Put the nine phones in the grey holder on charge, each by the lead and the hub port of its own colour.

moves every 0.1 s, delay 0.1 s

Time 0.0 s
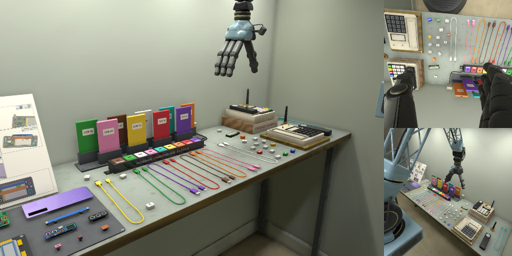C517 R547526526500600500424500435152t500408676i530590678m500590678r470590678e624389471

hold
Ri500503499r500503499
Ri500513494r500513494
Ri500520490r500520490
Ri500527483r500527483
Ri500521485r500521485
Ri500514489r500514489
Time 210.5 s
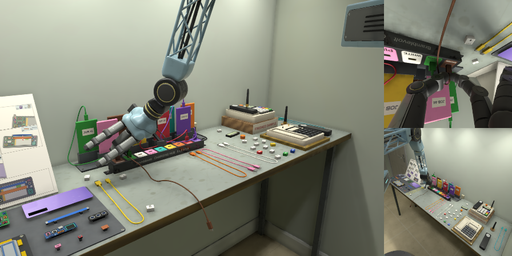C517 R442587467436574520458488410001t500490676i530623659m500515679r470626655e531429436

Rt500495499m500504499
Rt500494500m500506501
Rt500492501
Rt500491503
Rt500493504
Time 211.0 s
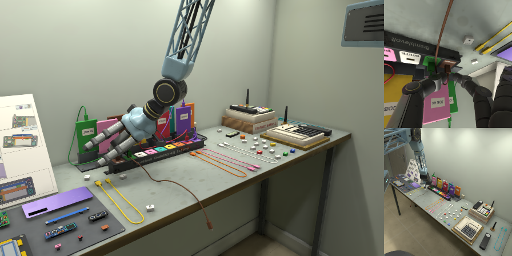C517 R442587467436574520458488410013t500485675i530623659m500521679r470626655e531429436

Rt500498503
Rt500502502
Rt500505501
Rt500506499
Rt500506498
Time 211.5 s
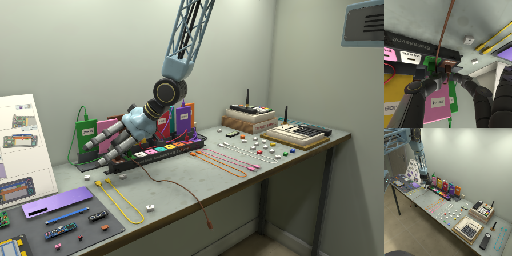C517 R442587467436574520458488410013t500485678i530623659m500522679r470626655e531429436

Rt500505497
Rt500501497
R501500499t500497498
R505496498t500494499
R509491497t500493501
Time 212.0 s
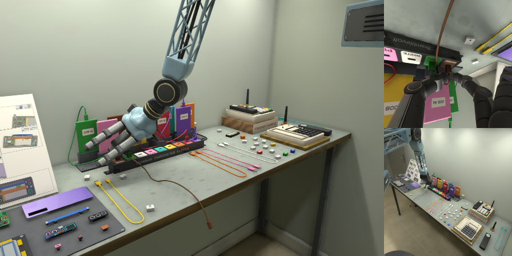C517 R442587467436574520458488410010t500489675i530623659m500522679r470626655e531429436

R514484496t500496502m500501500
R517481495m500502499
R517480495
R514484496
R508491498m500501500
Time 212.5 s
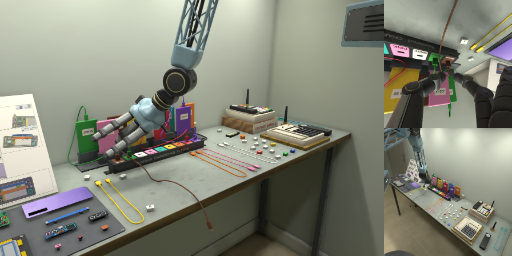C517 R450578465436574520458487410017t500483676i530623659m500523678r470626655e534420435

hold
hold
hold
Rt500495499m500505500
hold
Rt500494499m500505500
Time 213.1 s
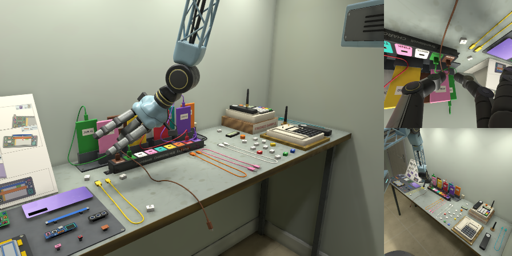C517 R451577464436574520458487410019t500482676i530623659m500525678r470626655e535417435

Rt500492500m500503500
Rt500491500
Rt500491500
Rt500493500
hold
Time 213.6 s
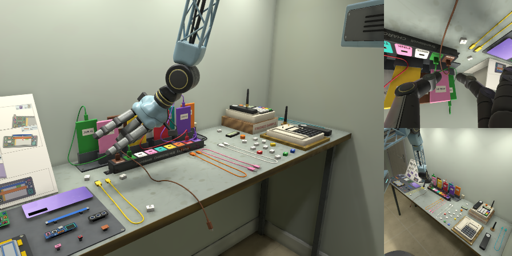C517 R451577464436574520458487410035t500471676i530623658m500530678r470626655e535417435

hold
R510501491499501499500
R522503481498503498500e498492491
R533504470497505497500e496488484
R539506465496507495500e494487478
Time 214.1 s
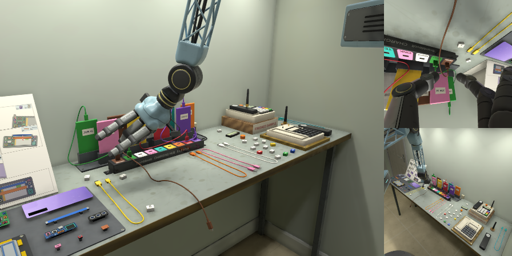C517 R453577462437575519457487411039t500467676i530623658m500530678r470626655e535415434

R543507462494509493500e493486474
R544507459493511491500e493485471
R545507459493511488500e494485470
R545508459493510486500e494486469
R545508460492510485500e495488471
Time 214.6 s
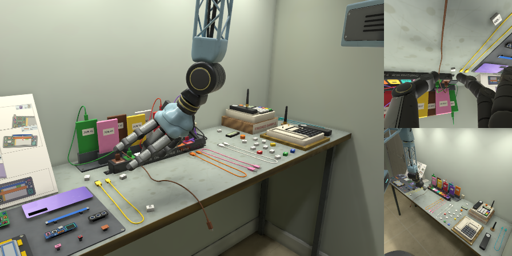C517 R477581441451585521441485421039t500467676i530623658m500530678r470626655e532408421

R545509460491509485500e495490471
R545510460491507484500e495493473
R545511460492506484500
R544513460492505486500
R543517462493504488500
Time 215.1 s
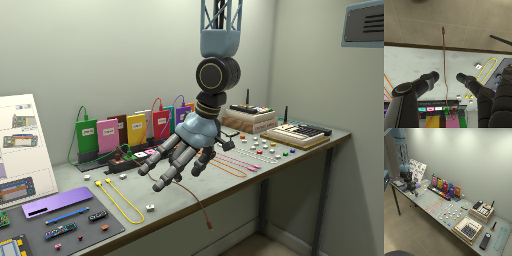C517 R501586420477596513427492432039t500467676i530623658m500530678r470626655e529404408

R537524470495502491500
R527531478497501495500
R513533490
R503530498
R499518502
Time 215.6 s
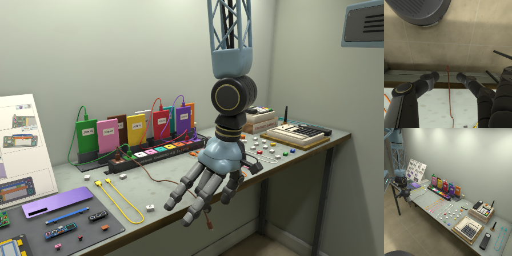C517 R518598406490599507423496436039t500467676i530623658m500530678r470626655e524414405

hold
R500500500500500500500
hold
hold
hold
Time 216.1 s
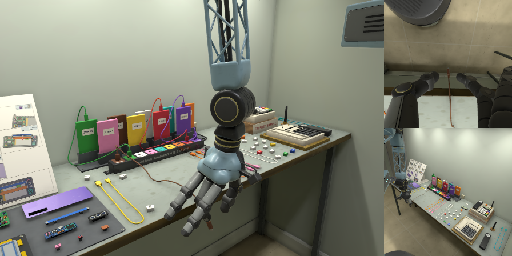C517 R518604407490599507423496436039t500467676i530623658m500530678r470626655e522419405

R497505503500496497500
R494511505499493494500
R491515505498490491500
R489515506497488491500
R490512508498491493500
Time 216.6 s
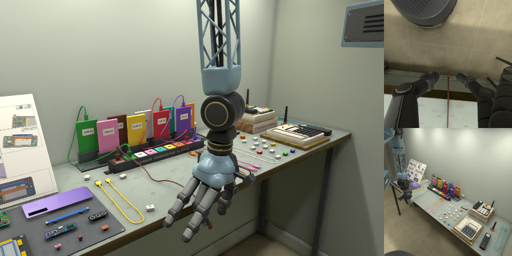C517 R516608408497600505429501429039t500467676i530623658m500530678r470626655e521423403

R492509508
R494504505
R498501502500500500500
hold
hold
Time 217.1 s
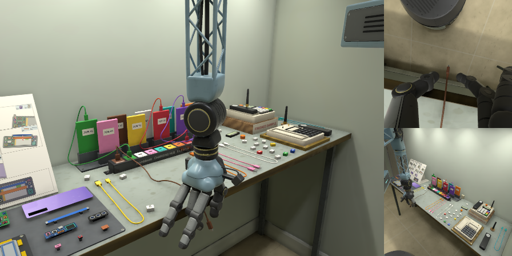C517 R512612411503600503435504424039t500467676i530623658m500530678r470626655e519427402

Rt500508501m500495501
Rt500506502m500496501
Rt500506501m500496501
Rt500508500m500495500
Rt500509499m500494499
Rt500510499m500494499
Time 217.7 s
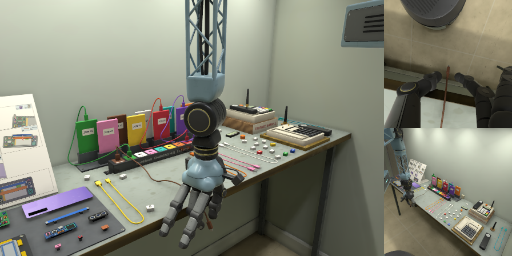C517 R512612411503600503435504424027t500474677i530623658m500525680r470626655e519427402

Rt500510498m500494499
Rt500509498m500494499
Rt500506499m500494499
Rm500494499
Rm500494499
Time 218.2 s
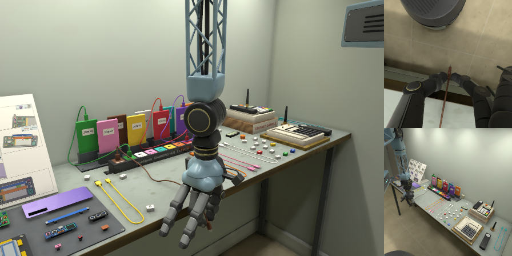C517 R512612411503600503435504424005t500488675i530623658m500516678r470626655e519427402

Rt500502500m500494499
R501499499t500503499m500494499
R504496496t500505499m500493499
R507493492500498500500t500506498m500492497
R508492490498490502500m500491497
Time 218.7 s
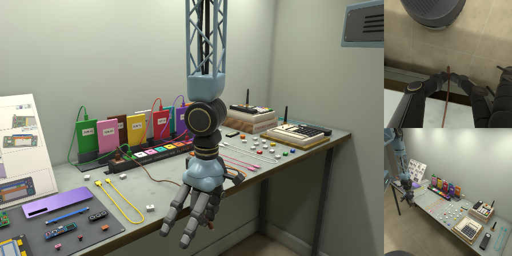C517 R512612411503600503435504424001t500488675i530623658m500513678r470626655e520426402

R509492490497480504500t500507497
R508493493496472505500
R508495494497467506500
R507497494497465508500
R506497494497465509500e508500526
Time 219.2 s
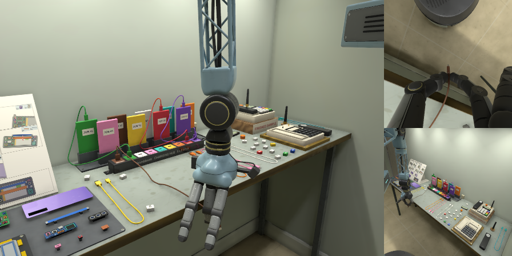C517 R517608406496600498469497405000t500489676i530623658m500512679r470626655e522422409

R506498495498465509500e507501523
R507499495499466509500e504503515
R507500494500467509500e501504507
R507499495501470509500e499504500
R506500495501476508500e498505497
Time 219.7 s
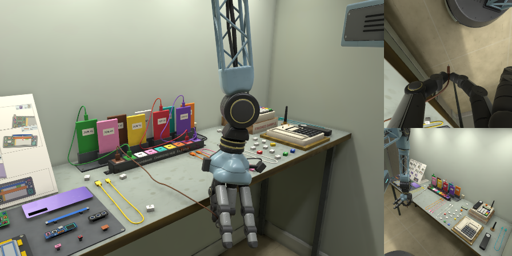C517 R519607403484598489532495405000t500489676i530623658m500512679r470626655e525423417

R505500495501482507500e497504495
R504500497501490504500
hold
hold
hold
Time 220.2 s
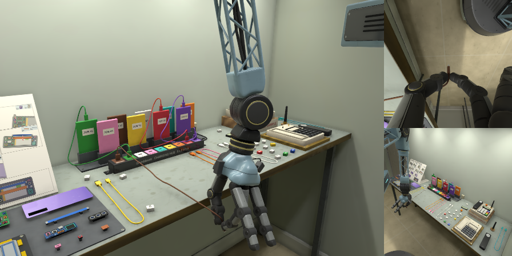C517 R522607401479597486557500418000t500489676i530623658m500512679r470626655e524425415

Rt500497500i500503497m500502500
Rt500495498m500504499
Rt500495498
Rt500495498m500504499
Rt500493500m500505500
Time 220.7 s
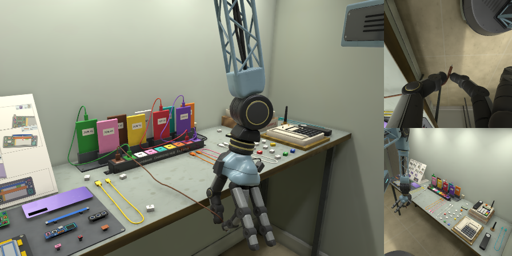C517 R522607401479597486557500418007t500485674i530623658m500515678r470626655e524425415

Rt500490501m500505500
Rt500489501m500506500
Rt500489501m500506500
Rt500492501m500506500
Rm500506501
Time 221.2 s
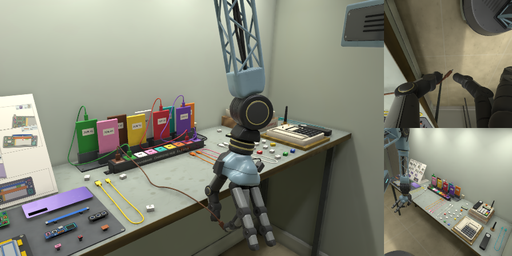C517 R522607401479597486557500418027t500472675i530623658m500523678r470626655e524425415

Rm500506501
hold
hold
R501498499
R502493497
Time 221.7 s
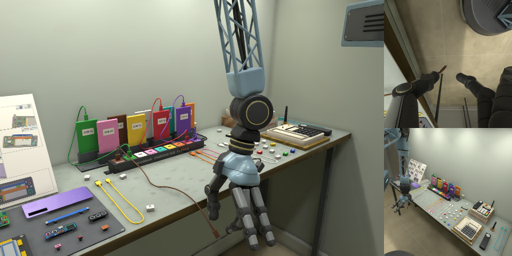C517 R522607401479597486557500418039t500468676i530623658m500530678r470626655e524425415

R504487495500502500500
R506483494500510498500
R506484494500520495500
R502492498501530494500
R498502502502536494500
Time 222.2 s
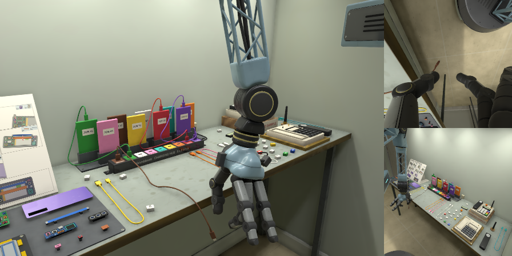C517 R524601399480597489544499410039t500468676i530623658m500530678r470626655e524418411

R496508504503539496500
R496509505504539499500
R497510504504539502500e491512474
R497511504504539505500e491515478
R497512504504538508500e492520484
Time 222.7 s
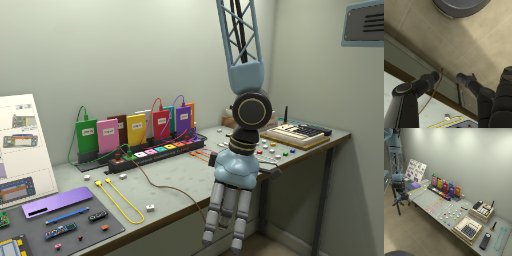C517 R522604401482598506477502403039t500468676i530623658m500530678r470626655e521420399

R496512504504536510500e493521490
R497516504503530510500
R496518506502522509500
R496518505501512506500
R496515504
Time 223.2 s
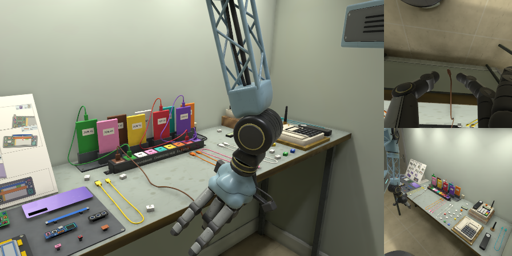C517 R520611403477595522428499430039t500468676i530623658m500530679r470626655e517432396

R498508502
R500503501
hold
hold
hold
R497501499505501501500
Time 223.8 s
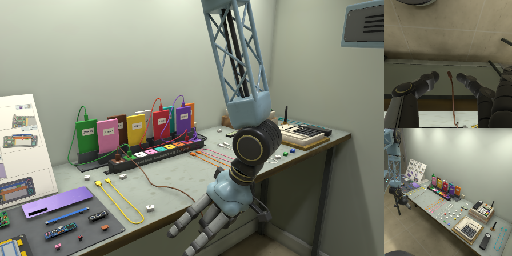C517 R519616405475594525424497435039t500468676i530623658m500530679r470626655e517437397

R495503498509501502500
R493505496512502500500e493511450
R493505498514504496500e496513448
R494503499513505493500e498507448
R496502499509504491500e501505449
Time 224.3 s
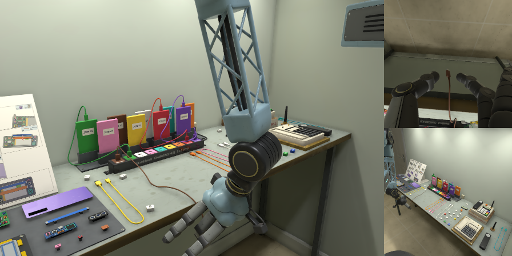C517 R516617404475590537422504437039t500468676i530623658m500530679r470626655e514441380

R496501499506504491500e502501454
R496501500505504491500e503505464
R494500501504504490500e502502482
R495501501502504489500e500502503
R495500503501504490500e497502524
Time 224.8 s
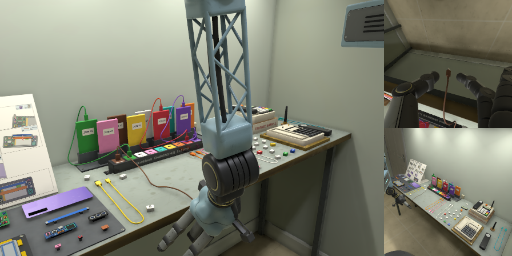C517 R514618405494586551421527445039t500468676i530623658m500530679r470626655e515443361

R496500505500503493500e497501530
R497501506500502496500e498501526
R499501504500500498500
R499499502
R500499500500500500500
